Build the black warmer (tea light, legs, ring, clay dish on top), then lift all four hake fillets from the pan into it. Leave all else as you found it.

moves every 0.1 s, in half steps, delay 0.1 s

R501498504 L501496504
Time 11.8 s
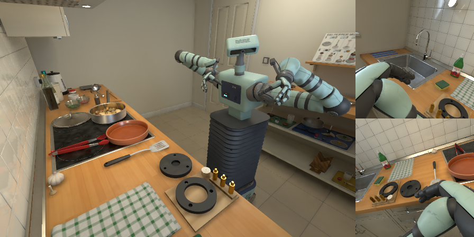C526 R552565487543547423410523463080t513490603i518589604m503590605e507533585 L590555408420558483482504598081t513510603i518411604m503411605e681572428

R503490504 L503490504
R505476503e497498496 L505476505e507478503
R505460505498500502500e495492497 L505460505498500502500e511458506
R503448506e500480502 L505446505e509444505
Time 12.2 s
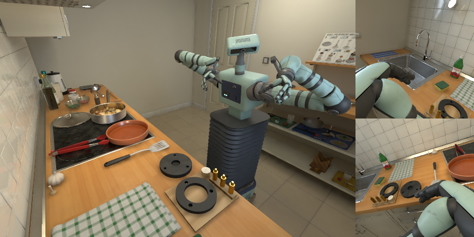C526 R552562487543547423410522463080t513490603i518589604m503590605e507533584 L590551408420558483482504598081t513510603i518411604m503411605e681570428

R503446506e503476504 L503444506e504442501
R501452504e503476504 L501452504e502448500
R498458500e503474504 L498456502e502450500
R496460501e503474504 L496458501e502450500
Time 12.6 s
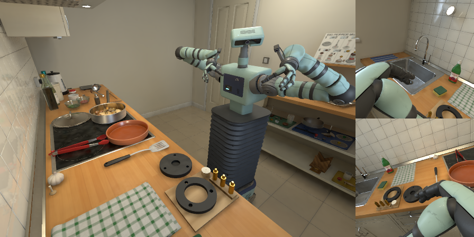C526 R553551487543547423410521463080t513490603i518589604m503590605e508527585 L591540408420557483482504598081t513510603i518411604m503411605e683559429

R498462502e503476504 L498462500e502454500
R498472502500500498500e500480502 L498472502500500498500e504462501
Re498496498 Le498484498
hold
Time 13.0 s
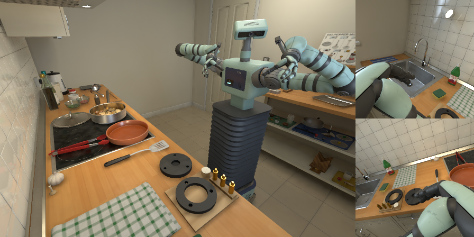C526 R552544487543547423410522463080t513490603i518589604m503590605e508522586 L590534408420558483482505598081t513510603i518411604m503411605e683549429

hold
hold
hold
hold
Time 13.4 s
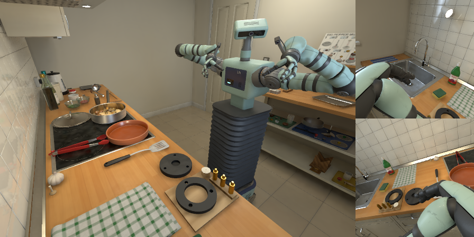C526 R552545487543547423410522463080t513490603i518589604m503590605e508523586 L589534408420558483482504598081t513510603i518411604m503411605e683549429

B503505501
B508512503
B514521505
R498500488502500500500 L498502488502500500500 B519530507
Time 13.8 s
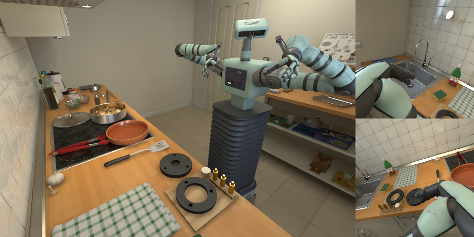C526 R552544485544547423410522462080t513490603i518589604m503590605e507522583 L590533406420558482481505598081t513510603i518411604m503411605e683549426

B523537509
B527544511
L503500495 B531549512
B534553513
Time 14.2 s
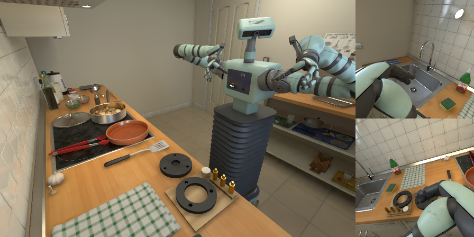C526 R552545461546547425411523460080t513490603i518589604m503590605e505522561 L593534383421558480479504598081t513510603i518411604m503411605e685548409

B535555513
B535556513
B535556513
B534554513
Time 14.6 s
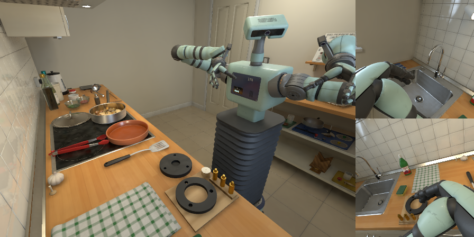C526 R554545429549547427413523456080t513490603i518589604m503590605e503522529 L597534353422558477475504597081t513510603i518411604m503411605e688549384

B532551513
B529546511
B525540510
B521533508
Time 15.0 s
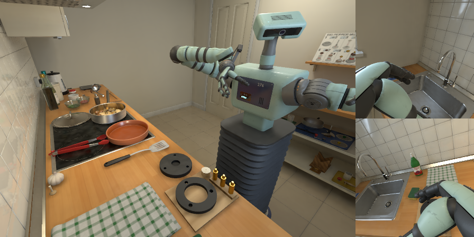C526 R557545401551547429414523453080t513490603i518589604m503590605e502522498 L603534326423558474471504596081t513510603i518411604m503411605e693549360

B516525506
B511517504
B506508502
hold
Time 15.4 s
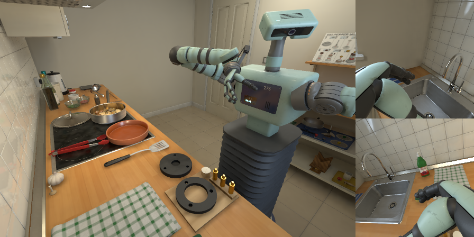C526 R558545388553547429415523452080t513490603i518589604m503590605e501522483 L606534314423558473470504595081t513510603i518411604m503411605e695548348

hold
hold
hold
hold
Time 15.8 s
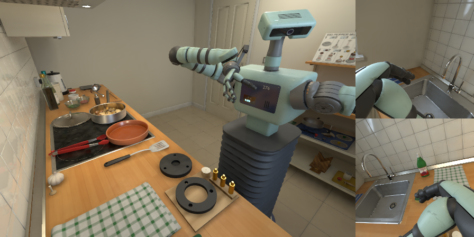C526 R558545390553547429415522452080t513490603i518589604m503590605e501522482 L605533316423558473470505595081t513510603i518411604m503411605e695548348

E496501
E477505
E447513
E413521
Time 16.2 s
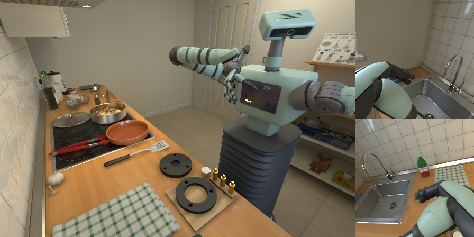C526 R558545388553547429415523452080t513490603i518589604m503590605e501522481 L605534314423558473470504595081t513510603i518411604m503411605e695549348

E387528
E375531
R501498502 E379530
E400524
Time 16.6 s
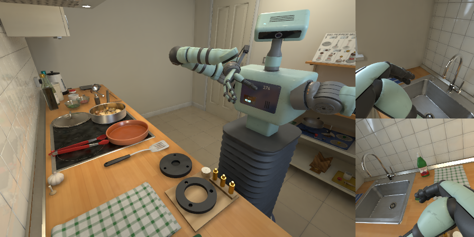C526 R558545389553547429415523452080t513490603i518589604m503590605e501522481 L605534315423558473470504595081t513510603i518411604m503411605e695549348

L501496504 E434516
hold
hold
hold
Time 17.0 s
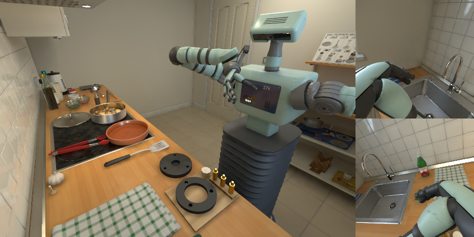C526 R558545389553547429415523452080t513490603i518589604m503590605e501522481 L605534315423558473470504595081t513510603i518411604m503411605e695549348

hold
hold
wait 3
R500500506503500497500
R503506508505498491500
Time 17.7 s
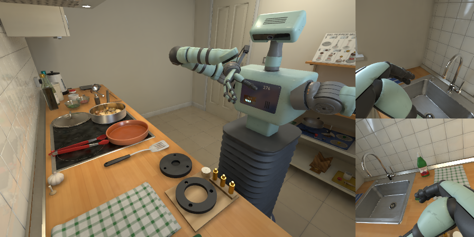C526 R558545389553547430415523452080t513490603i518589604m503590605e501522481 L605534315423558473470504595081t513510603i518411604m503411605e695549348

R506510511508496485500e496508507
R507514514512496481500e496506510
R508516518515496476500e491514513
R513514522518496468500e491518513
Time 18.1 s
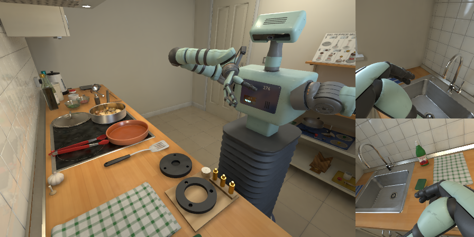C526 R559548391560545434420537452080t513490603i518589604m503590605e500524483 L605534315423558473470504595081t513510603i518411604m503411605e695549348

R516514524519494461500e491522516
R519510524520494456500e488524519
R522504527521494449500e491524519
R523494528519496442500e492524525
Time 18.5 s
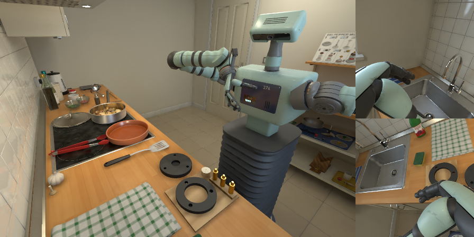C526 R563551396575533443438566457080t513490603i518589604m503590605e498529486 L605534315423558473470504595081t513510603i518411604m503411605e695549348

R519482527519498436500e491528529
R513472525517500429500e488534532
R506456521515504423500e492532533
R494448516514508417500e494534534
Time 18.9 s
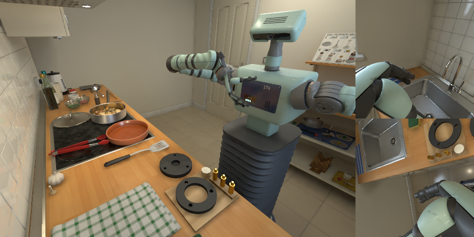C526 R567546400584505446473590466080t513490603i518589604m503590605e496534492 L605534315423558473470504595081t513510603i518411604m503411605e695548348

R478436507513512413500e495532536
R457432500513518410500e495536539
R433430494511526409500e497536543
R406436489510534407500e500536543
